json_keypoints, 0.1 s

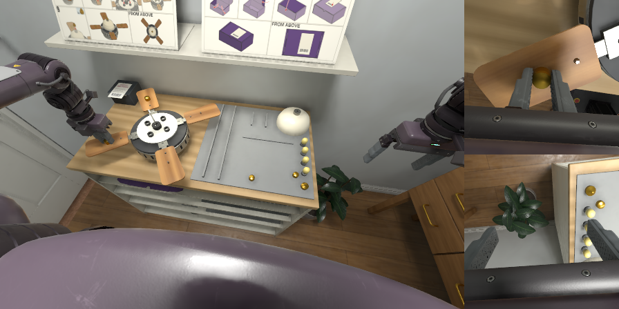R 434 -356 1093, 0 0 -100, 0 100 0, 110. L 449 559 951, -1 1 -100, 9 -100 -1, 22. Base. Head 10 57. Camera 125 14 1495, 53 10 -84, 18 -98 0
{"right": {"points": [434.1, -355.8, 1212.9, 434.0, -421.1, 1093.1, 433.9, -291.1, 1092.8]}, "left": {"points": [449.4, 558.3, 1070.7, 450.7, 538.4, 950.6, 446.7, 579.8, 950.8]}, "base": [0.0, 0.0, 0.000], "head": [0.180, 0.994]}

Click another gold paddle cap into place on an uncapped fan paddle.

{"right": {"points": [434.1, -355.9, 1212.5, 433.9, -421.2, 1092.6, 433.8, -291.2, 1092.3]}, "left": {"points": [449.1, 558.7, 1072.8, 449.9, 548.7, 952.8, 448.0, 568.7, 952.8]}, "base": [-0.1, 0.0, 0.000]}
